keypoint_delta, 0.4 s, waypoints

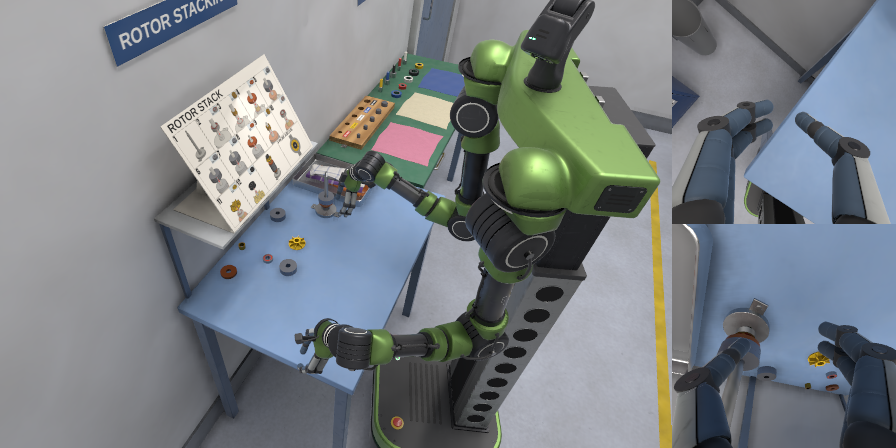R 43 1068 1191, -33 94 -8, 21 -1 -98, 75, tips 0 -47 146, 12 45 147, -12 46 146. L -55 1046 576, -47 88 4, -13 -12 98, 24, tips 0 21 146, 12 -20 147, -12 -20 146. Base. Camera 1153, 2 70 71, 100 -2 0

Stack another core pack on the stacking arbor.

R445519446510499511480499516t500500500i500500500m500500500 L500500500501499501500499501t500500500i500500500m500501500 B500500500
